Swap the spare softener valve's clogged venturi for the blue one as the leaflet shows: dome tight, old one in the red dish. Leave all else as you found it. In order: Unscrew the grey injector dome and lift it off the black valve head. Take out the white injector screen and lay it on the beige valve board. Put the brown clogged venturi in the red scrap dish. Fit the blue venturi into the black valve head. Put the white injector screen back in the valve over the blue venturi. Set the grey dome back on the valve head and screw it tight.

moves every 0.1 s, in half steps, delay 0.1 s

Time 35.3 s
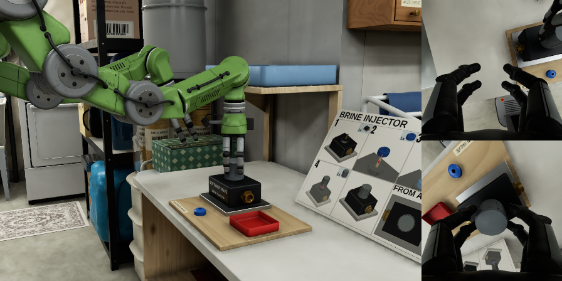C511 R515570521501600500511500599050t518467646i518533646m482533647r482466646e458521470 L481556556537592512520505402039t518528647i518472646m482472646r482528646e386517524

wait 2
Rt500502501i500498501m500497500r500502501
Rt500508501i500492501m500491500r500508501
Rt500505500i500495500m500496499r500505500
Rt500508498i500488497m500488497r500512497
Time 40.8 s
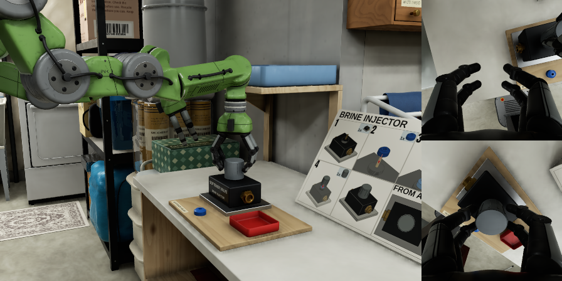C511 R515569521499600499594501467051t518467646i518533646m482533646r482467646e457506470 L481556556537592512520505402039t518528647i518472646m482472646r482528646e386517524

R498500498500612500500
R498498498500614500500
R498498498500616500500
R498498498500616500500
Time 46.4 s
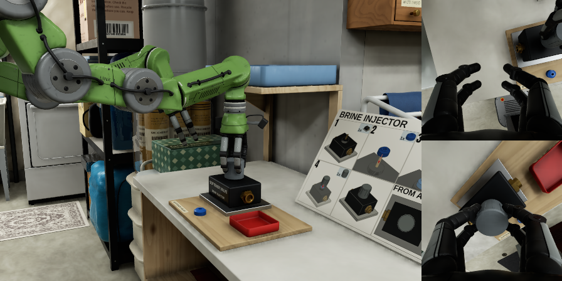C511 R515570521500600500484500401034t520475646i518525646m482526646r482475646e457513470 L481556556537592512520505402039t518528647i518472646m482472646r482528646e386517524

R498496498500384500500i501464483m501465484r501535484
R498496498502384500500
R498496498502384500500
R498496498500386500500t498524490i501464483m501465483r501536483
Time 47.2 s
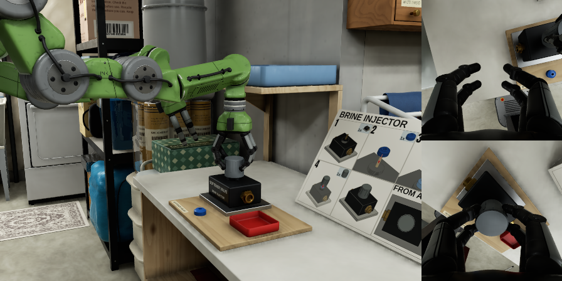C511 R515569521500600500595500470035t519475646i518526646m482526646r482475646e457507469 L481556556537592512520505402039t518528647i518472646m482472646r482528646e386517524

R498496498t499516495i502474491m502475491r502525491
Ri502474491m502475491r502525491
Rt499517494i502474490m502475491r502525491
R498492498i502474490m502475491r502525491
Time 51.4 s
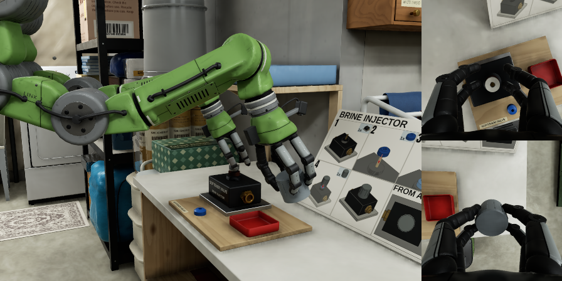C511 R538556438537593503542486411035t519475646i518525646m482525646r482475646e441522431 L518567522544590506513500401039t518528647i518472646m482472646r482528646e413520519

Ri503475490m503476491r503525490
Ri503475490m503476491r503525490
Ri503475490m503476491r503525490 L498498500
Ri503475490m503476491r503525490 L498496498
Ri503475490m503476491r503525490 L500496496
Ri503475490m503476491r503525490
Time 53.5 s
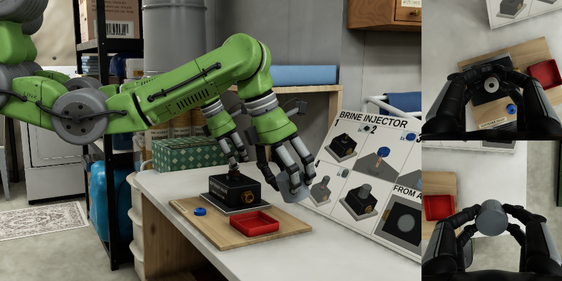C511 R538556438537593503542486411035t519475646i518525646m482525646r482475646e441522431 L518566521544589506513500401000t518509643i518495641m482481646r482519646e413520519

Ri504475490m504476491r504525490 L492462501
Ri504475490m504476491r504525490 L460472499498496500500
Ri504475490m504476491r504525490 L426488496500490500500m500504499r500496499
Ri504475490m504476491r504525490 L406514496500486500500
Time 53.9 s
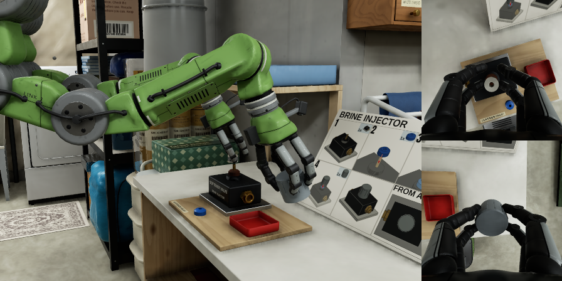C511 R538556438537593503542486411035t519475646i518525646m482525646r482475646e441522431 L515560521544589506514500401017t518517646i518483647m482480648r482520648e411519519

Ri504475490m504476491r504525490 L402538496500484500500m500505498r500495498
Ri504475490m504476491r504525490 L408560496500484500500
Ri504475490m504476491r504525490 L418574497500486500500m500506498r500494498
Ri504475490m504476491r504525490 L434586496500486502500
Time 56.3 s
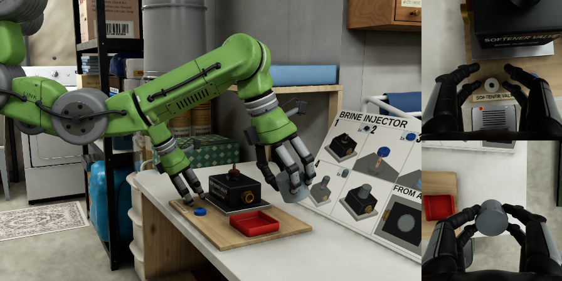C511 R538556438537593503542486411035t518474646i518525646m482525646r482475646e441522431 L485590520542589515535500406042t518529647i518471647m482472646r482529646e382534518

Ri504475490m504475491r504525490 L514430501500506500500
Ri504475490m504475491r504525490 L530414503500512502500
Ri504475491m504475491r504525491 L554410505500516502500
Ri504475491m504476491r504525491 L574418506500516502500
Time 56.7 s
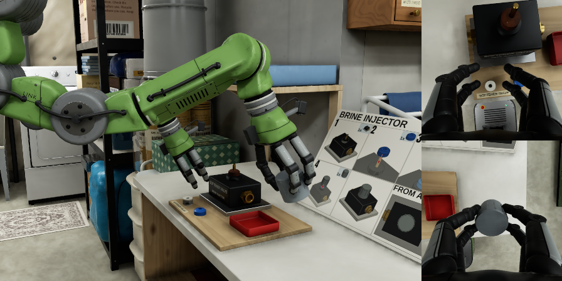C511 R538556438537593503542486411035t518474646i518525646m482525646r482475646e441522431 L489578520543589514531500405042t518529647i518471647m482471647r482529647e385530518

Ri504475490m504476491r504525490 L592430506500516502500
Ri504475490m504476491r504525490 L598442506500516502500
Ri504475490m504475491r504525490 L594458506500516502500
Ri504475491m504475491r504525491 L582472505500514500500
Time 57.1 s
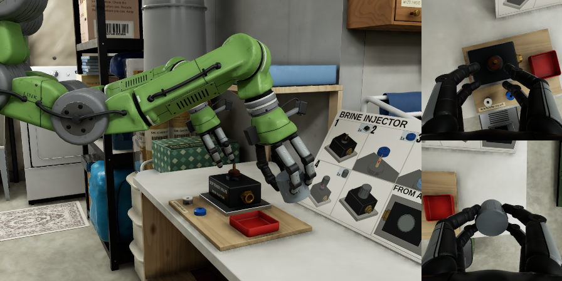C511 R538556438537593503542486411035t518474646i518525646m482525646r482475646e441522431 L509563521542590508518500402042t518529647i518471647m482471647r482529647e404522518

Ri504475491m504475491r504525491 L548486504
Ri504475490m504476491r504525490 L514494503
Ri504475490m504476491r504525490
Ri504475490m504476491r504525490
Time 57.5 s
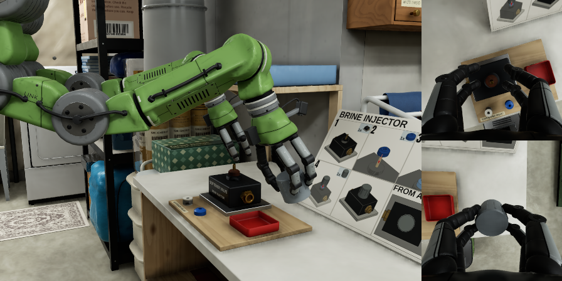C511 R538556438537593503542486411035t518474646i518525646m482525646r482475646e441522431 L518560522542590506514500401042t518529647i518471647m482471647r482529647e415517519

Ri504475491m504475491r504525491 L498500500
Ri504475491m504475491r504525491
Ri504475490m504476491r504525490 L500518500498502500500
Ri504475490m504476491r504525490 L498546500
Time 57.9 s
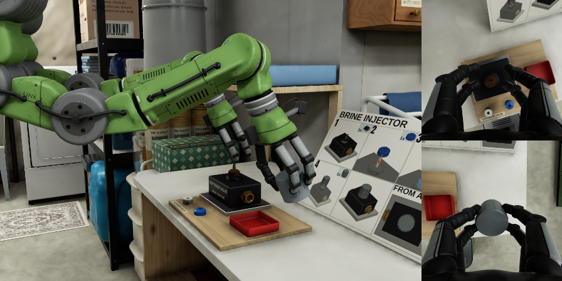C511 R538556438537593503542486411035t518474646i518525646m482525646r482475646e441522431 L518560521543590506514500401042t518529647i518471647m482471647r482529647e415518519

Ri504475490m504476491r504525490 L496558500
Ri504475491m504475491r504525491 L496550500
Ri504475491m504475491r504525491 L498530500
Ri504475490m504476491r504525490 L498512500
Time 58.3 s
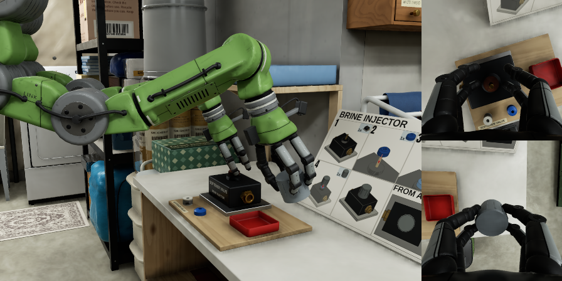C511 R538556438537593503542486411035t518474646i518525646m482525646r482475646e441522431 L518571521542590505513500401042t518529647i518471647m482471647r482529647e415521519

Ri504475490m504476491r504525490
Ri504475490m504476491r504525490
Ri504475491m504475491r504525491
Ri504475491m504475491r504525491 Lt500495500i500506500m500506500r500495500
Ri504475490m504476491r504525490
Ri504475490m504476491r504525490 Lt500495500m500506500r500495500
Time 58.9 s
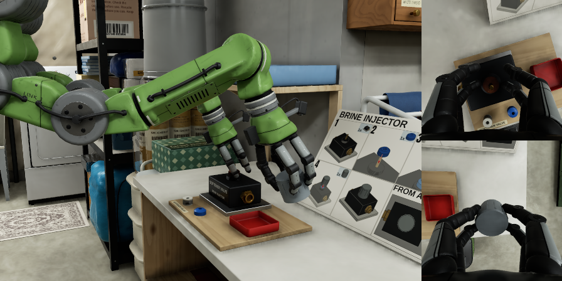C511 R538556438537593503542486411035t518474646i518525646m482525646r482475646e441522431 L518572521543590505513500401037t518526647i518473647m482473647r482527647e414522519

Ri504475490m504476491r504525490 Lt500495500i500506500m500501500r500495500
Ri504475491m504475491r504525491 Lt500496500r500495500
Ri504475491m504475491r504525491 Lt500498499i500505498m500507498r500495498
Ri504475490m504476491r504525490 Lt500496498i500507497m500511497r500492497
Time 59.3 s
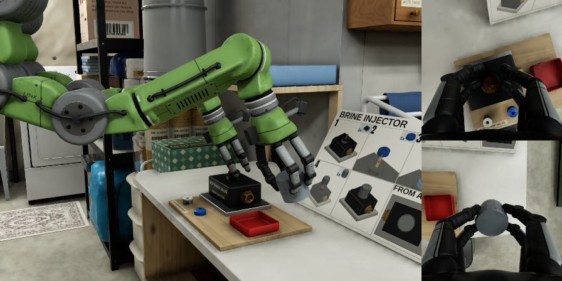C511 R538556438537593503542486411035t518474646i518525646m482525646r482475646e441522431 L518572521543590505513499401025t518521647i518479647m482474647r482524647e414522519

Ri504475490m504476491r504525490 Lt500495498i500508497m500513496r500490497
Ri504475490m504476491r504525490 Lt500495499i500507498m500512497
Ri504475491m504475491r504525491 Lt500496499i500506499m500513497r500489497
Ri504475491m504475491r504525491 Lt500497499i500505499m500514496r500487497
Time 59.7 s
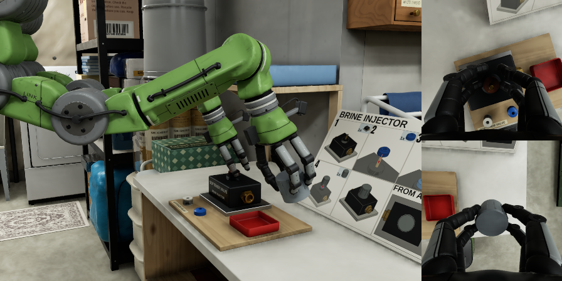C511 R538556438537593503542486411035t518474646i518525646m482525646r482475646e441522431 L518571521543590505513500401012t518516645i518487644m482477646r482522646e414522519

Ri504475490m504476491r504525490 Lt500497499i500504499m500516496r500486496
Rt499517494i504475490m504476491r504525490 L498496500t500497499i500504498m500517495r500485495
Ri504475490m504476491r504525490 L496484500t500506503i500490503m500504500r500497500
Ri504475491m504476491r504525491 L498466500i500489504m500505500r500496500
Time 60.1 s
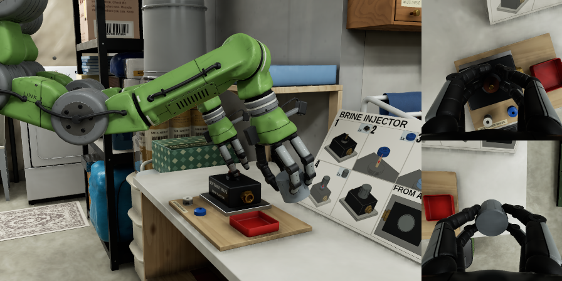C511 R538556438537593503542486411035t518474646i518525646m482525646r482475646e441522431 L518571521542590505513500401004t518512644i518492642m482477647r482522647e414522519

Ri504475491m504476491r504525491 L498444500m500505499
Ri504475490m504476491r504525490 L499450484500502500500m500505499r500496500
Ri504475490m504476491r504525490 L506472452500504500500
Ri504475490m504476491r504525490 L512500425500506500500m500506498r500495499
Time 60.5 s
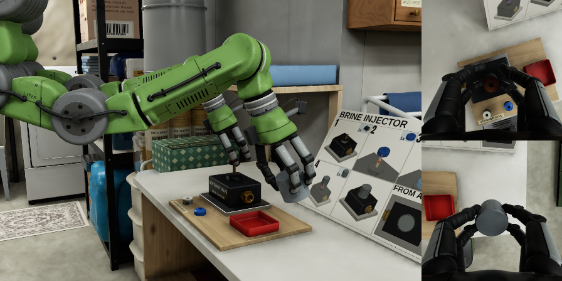C511 R538556438537593503542486411035t518474646i518525646m482525646r482475646e441522431 L518562519543590505512499401022t518519647i518481647m482478647r482522647e415519519

Ri504475491m504476491r504525491 L518518411500508500500
Ri504475491m504476491r504525491 L516530407500508500500m500506498r500494498
Ri504475490m504476491r504525490 L516536409500508498500m500506498
Ri504475490m504476491r504525490 L514540411500508498500r500493498
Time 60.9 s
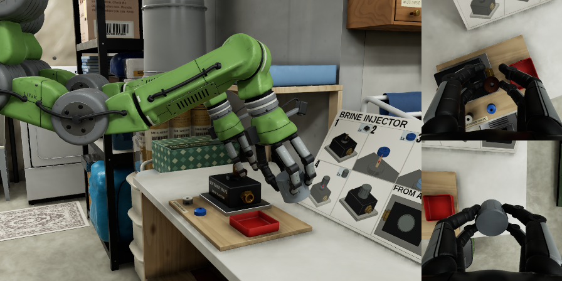C511 R538556438537593503542486411035t518474646i518525646m482525646r482475646e441522431 L522567501542591503507500400022t518519647i518481647m482479647r482522647e419518512

Ri504475490m504476491r504525490 L513544413498510500500m500507498r500493498
Ri504475491m504476491r504525491 L513546421498510500500
Ri504475491m504476491r504525491 L509550437500508498500r500492498
Ri504475490m504476491r504525490 L506540456m500508498
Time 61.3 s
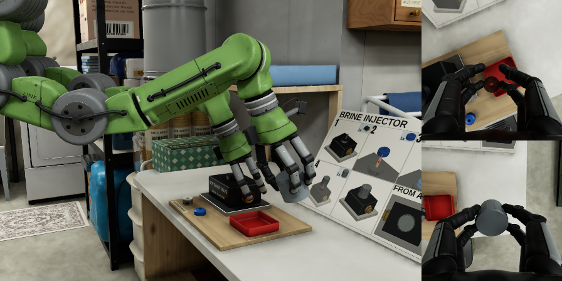C511 R538556438537593503542486411035t518474646i518525646m482525646r482475646e441522431 L525576483542591501501500400022t518519647i518481647m482479647r482522647e424518505

Ri504475490m504476491r504525490 L500520480498502498500r500491497
Ri504475490m504476491r504525490
Ri504475491m504476491r504525491 Lr500491497
Ri504475491m504476491r504525491 L498498504m500509497r500491497
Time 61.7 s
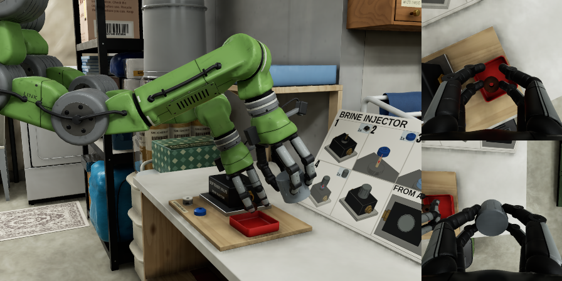C511 R538556438537593503542486411035t518474646i518525646m482525646r482475646e441522431 L526581479543590500499500400022t518519647i518481647m482479647r482521647e425518503

Ri504475490m504476491r504525490
Ri504475490m504476491r504525490 Lm500510497r500491497
Ri504475490m504476491r504525490 Lr500490497
Ri504475491m504476491r504525491 L498506496m500510497
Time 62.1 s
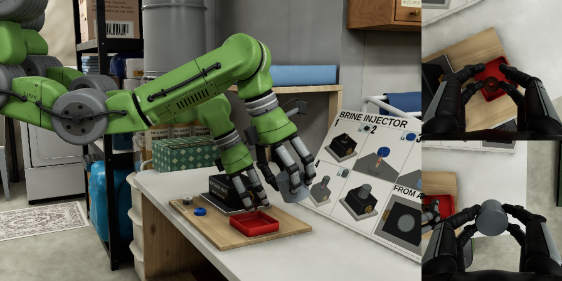C511 R538556438537593503542486411035t518474646i518525646m482525646r482475646e441522431 L526581479543590500499500400022t518519647i518481647m482479647r482521647e425518503

Ri504475491m504476491r504525491 L495528486
Ri504475490m504476491r504525490 L496544480m500511497
Ri504475490m504476491r504525490 L495544488r500489497
Ri504475490m504476491r504525490 L496528496m500511496
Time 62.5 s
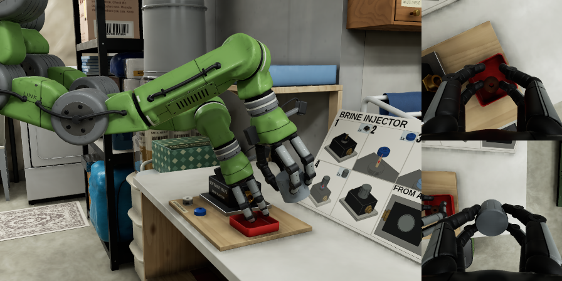C511 R538556438537593503542486411035t518474646i518525646m482525646r482475646e441522431 L526587476543590500499500400022t518519647i518481647m482479647r482521647e426519501

Ri504475491m504476491r504525491 Lm500512496
Ri504475491m504476491r504525491 Lr500489496
Ri504475490m504476491r504525490 L498498502r500488496
Ri504475490m504476491r504525490 Lm500512496
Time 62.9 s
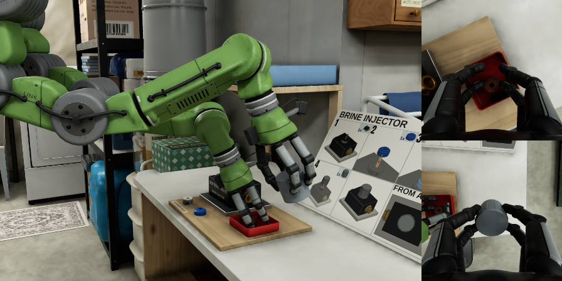C511 R538556438537593503542486411035t518474646i518525646m482525646r482475646e441522431 L526590476543590500499500400022t518519647i518481647m482479647r482521647e426520501

Ri504475490m504476491r504525490
Ri504475491m504476491r504525491 Lr500487496
Ri504475491m504476491r504525491 Lt500505500i500495500m500508497r500492497
Ri504475490m504476491r504525490 Lt500508500i500492500m500503497r500496497
Ri504475490m504476491r504525490 Lm500502497r500498497
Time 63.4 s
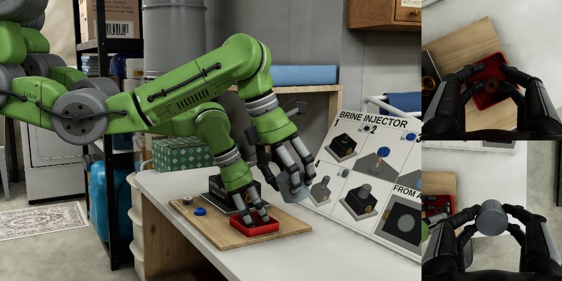C511 R538556438537593503542486411035t518474646i518525646m482525646r482475646e441522431 L526590476543590500499500400027t518522647i518479647m482479647r482521647e426520501

Ri504475490m504476491r504525490 Li500495500m500501497r500499497
Ri504475491m504476491r504525491 Lm500500499r500500498
Ri504475491m504476491r504525491 Lm500499500r500500499
Ri504475490m504476491r504525490 Lm500498500r500501500
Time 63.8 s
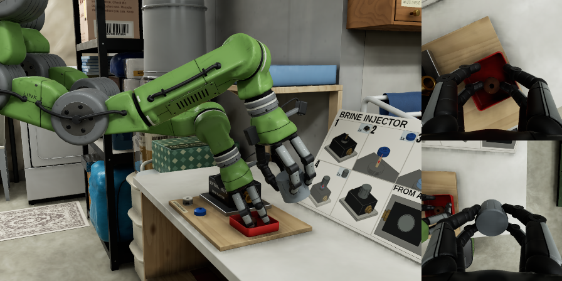C511 R538556438537593503542486411035t518474646i518525646m482525646r482475646e441522431 L526590476543590500499500400038t518527647i518473647m482478644r482523644e426520501

Ri504475490m504476491r504525490 Lm500497501r500502501
Ri504475490m504476491r504525490 L496488502m500497501
Ri504475491m504476491r504525491 L496470502m500496502r500503502
Ri504475491m504476491r504525491 L489454507500500504500r500503502
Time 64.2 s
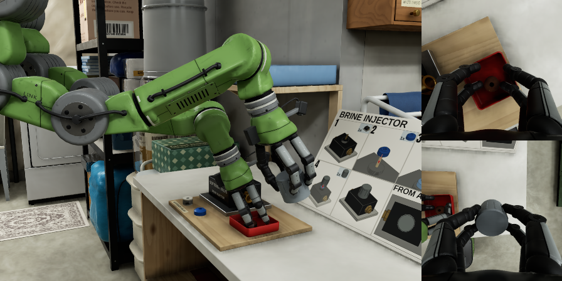C511 R538556438537593503542486411035t518474646i518525646m482525646r482475646e441522431 L526589476543590500499500400038t518527647i518473647m482476645r482524645e426520501

Ri504475490m504476491r504525490 L468446521501500514500
Ri504475490m504476491r504525490 L447448536500500522500
Ri504475490m504476491r504525490 L430456548500500526500m500499500r500501500
Ri504475491m504476491r504525491 L421468555500500526500
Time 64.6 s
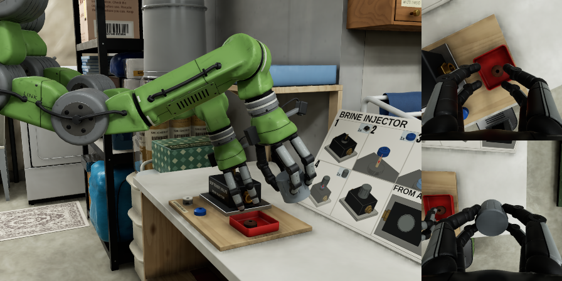C511 R538556438537593503542486411035t518474646i518525646m482525646r482475646e441522431 L518578481534594499499500400038t518527647i518473647m482473646r482527647e424518503

Ri504475491m504476491r504525491 L417478559502500528500
Ri504475490m504476491r504525490 L417490559501500530500
Ri504475490m504476491r504525490 L417504557501500530500
Ri504475490m504476491r504525490 L425524552500500528500
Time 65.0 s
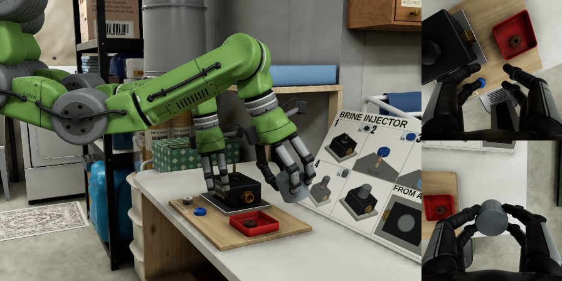C511 R538556438537593503542486411035t518474646i518525646m482525646r482475646e441522431 L502575493516599500499500400038t518527647i518473647m482473646r482528647e417518509

Ri504475490m504476491r504525490 L444544539500500526500
Ri504475491m504476491r504525491 L464550525500500522500
Ri504475491m504476491r504525491 L483530511e512496501
Ri504475490m504476491r504525490 L494510503e506494499
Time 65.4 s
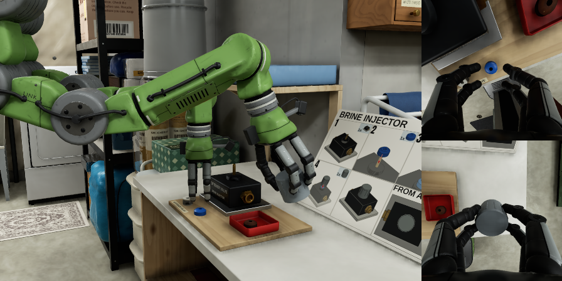C511 R538556438537593503542486411035t518474646i518525646m482525646r482475646e441522431 L491583500501600499499499400038t518527647i518473647m482473646r482528647e415518512

Ri504475490m504476491r504525490
Ri504475490m504476491r504525490
Ri504475490m504476491r504525490 L496508502t500495500i500505500m500504500r500495500
Ri504475491m504476491r504525491 L498534502502500500500m500505500
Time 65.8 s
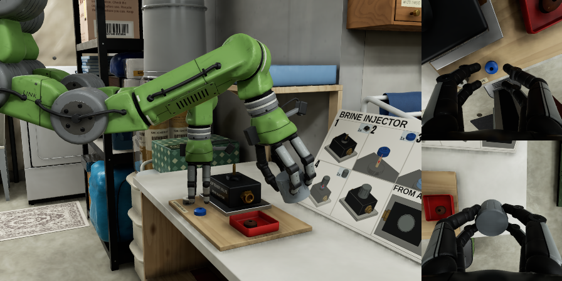C511 R538556438537593503542486411035t518474646i518525646m482525646r482475646e441522431 L491584500500600500499500400038t518527647i518473647m482473646r482528647e415518512

Ri504475491m504476491r504525491 L498552502t500495500i500505500r500495500
Ri504475490m504476491r504525490 L498546502t500498499i500504499r500497499
Ri504475490m504476491r504525490 L498528502t500494498i500509498m500508498r500491498
Ri504475490m504476491r504525490 L498510502500498498500t500499500i500501500m500501500r500499500
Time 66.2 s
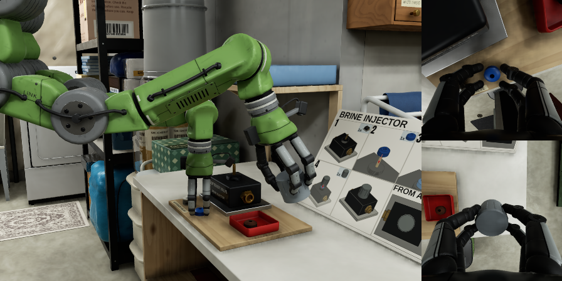C511 R538556438537593503542486411035t518474646i518525646m482525646r482475646e441522431 L491593500499600501499501400027t518521646i518478646m482477646r482522646e416520512

Ri504475490m504476491r504525490 L496502500t500501501
Ri504475491m504476491r504525491
Ri504475491m504476491r504525491 Lt500503501i500497501r500503501
Ri504475490m504476491r504525490 Lt500497501i500504501m500503501r500497501
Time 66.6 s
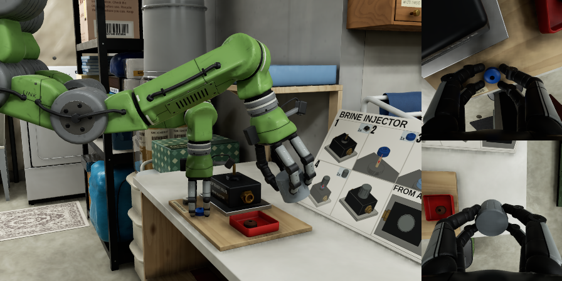C511 R538556438537593503542486411035t518474646i518525646m482525646r482475646e441522431 L491593500500600501500501400024t518520646i518480646m482479646r482520646e416521512

Ri504475490m504476491r504525490 Lt500496500m500504500
Ri504475490m504476491r504525490 Li500505500r500496500
Ri504475490m504476491r504525490 Lt500495500i500506500m500505500r500494500
Ri504475491m504476491r504525491 Lt500497499i500507498m500504499r500494498
Ri504475491m504476491r504525491 Lt500488495i500521492m500518493r500482493
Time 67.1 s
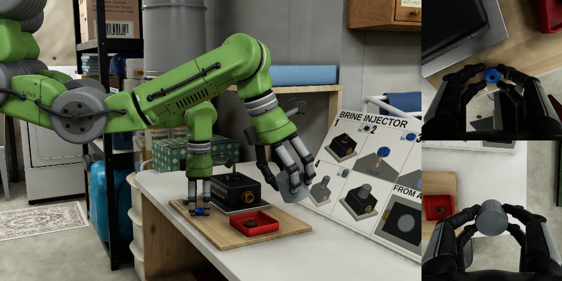C511 R538556438537593503542486411035t518474646i518525646m482525646r482475646e441522431 L491593500500600501500501400018t518516646i518481647m482483646r482517647e415521512

Ri504475490m504476491r504525490 Lt500487495i500523491m500519492r500482492
Ri504475490m504476491r504525490 Lt500490496i500517493m500515494r500486494
Ri504475490m504476491r504525490 L498492500t500495498i500508497m500507497r500492497
Ri504475490m505476491r504525490 L498478502t500499499i500503499m500502499r500497499
